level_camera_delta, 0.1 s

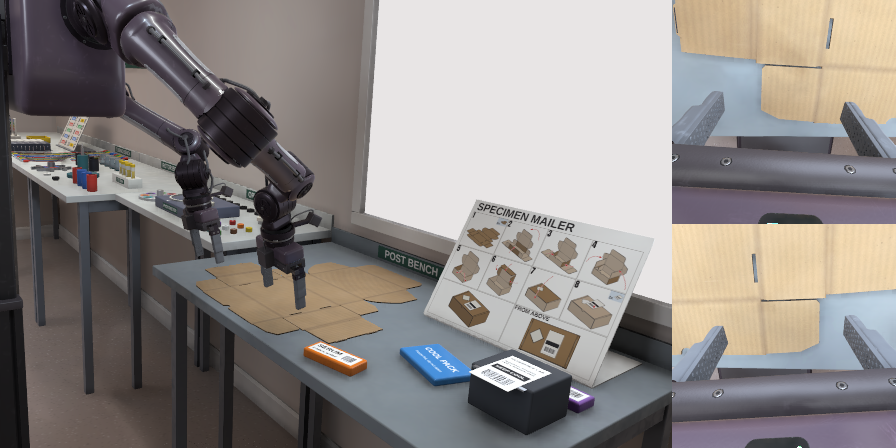R -87 426 1227, 10 97 22, 63 11 -77, 110. L -298 428 1486, 20 98 3, 59 -10 -80, 110. Base. Camera 505, 1 22 98, 100 -6 0

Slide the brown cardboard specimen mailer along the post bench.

R499502485497503503500 L500500500500500500500 B500500500
